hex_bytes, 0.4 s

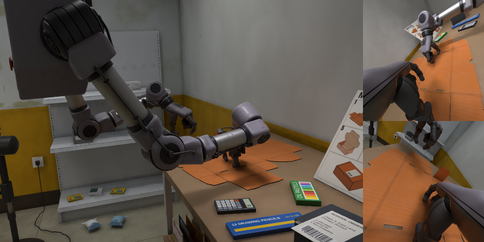R 162 384 1023, 0 100 1, -15 -1 99, 33, tips 15 13 111, 24 80 112, 5 44 75, -11 40 67, -27 37 60. L 1 308 1193, 15 99 -6, -90 16 39, 33, tips 15 -13 111, 24 -79 112, 5 -44 75, -11 -40 66, -27 -37 60. Base. Camera 387, -1 21 98, 100 5 0

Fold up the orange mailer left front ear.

800800800800800800A6B8008008008008008008008008008008008008008008008E3A70A23800800800A7D800800800800800800800800800800800800800800800800800800
